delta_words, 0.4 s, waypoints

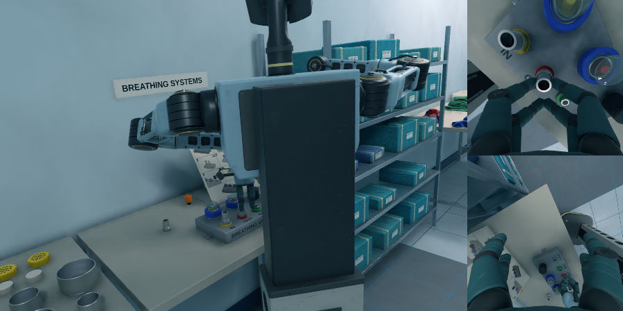R 306 231 1221, 0 100 0, 25 0 -97, 112, tips 19 -66 131, 19 66 131, -19 66 131, -19 -66 131. L 4 442 1021, 0 100 0, -7 0 100, 16, tips 18 14 131, 19 -18 131, -19 -7 130, -19 4 129. Base. Camera 525, -2 25 97, 100 9 0

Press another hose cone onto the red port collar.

Ri500500500 L down 5 close 15t500490496i500516494m500512494r500489494 B500500500
